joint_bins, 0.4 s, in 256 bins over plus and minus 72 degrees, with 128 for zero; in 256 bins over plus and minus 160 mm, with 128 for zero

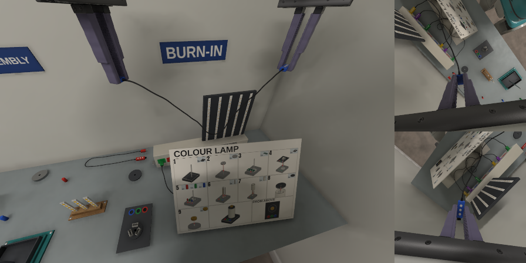R joints 130 17 -117 37 123 -112 61, 555 -251 457, 0 0 -100, 70 72 0, 16. L joints 140 26 -114 71 132 -105 113, 464 182 456, 0 0 -100, -95 32 0, 15. Torso joints 383. Base. Head 0 41. Camera 154 0 559, 75 0 -66, 0 -100 0

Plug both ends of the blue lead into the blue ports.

122 138 127 157 127 147 150 0 121 129 123 146 126 148 144 0 128 128 128 128 128 128
